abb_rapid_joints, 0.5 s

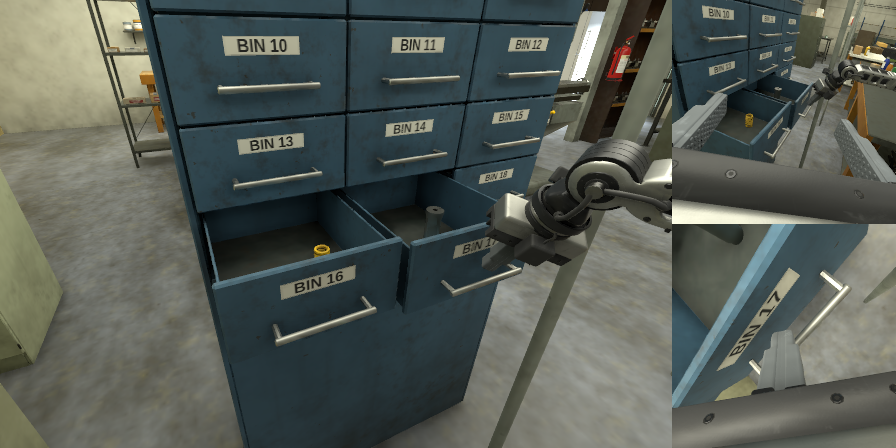R joints 93 97 -88 117 -99 66 -118, 413 -439 78, 50 0 -87, -56 -77 -32, 0. L joints 42 23 6 137 -92 81 -2, 357 94 315, 38 -92 -7, -92 -38 -8, 110. Torso joints 396. Camera 123 -38 383, 80 -36 -48, -41 -91 0
T_ROB_R: MoveAbsJ [92.9,97.2,-88.1,117.3,-99.0,66.2,-118.0], vmax, fine, tool0;
T_ROB_R: g_MoveTo 0.0;
T_ROB_L: MoveAbsJ [42.2,23.4,6.1,136.7,-92.3,81.3,-1.9], vmax, fine, tool0;
T_ROB_L: g_MoveTo 110.0;
Set_torso [396.1];

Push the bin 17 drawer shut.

T_ROB_R: MoveAbsJ [92.1,94.4,-88.3,114.6,-100.0,63.7,-117.4], vmax, fine, tool0;
T_ROB_L: MoveAbsJ [42.1,23.4,6.1,136.6,-92.3,81.3,-1.9], vmax, fine, tool0;
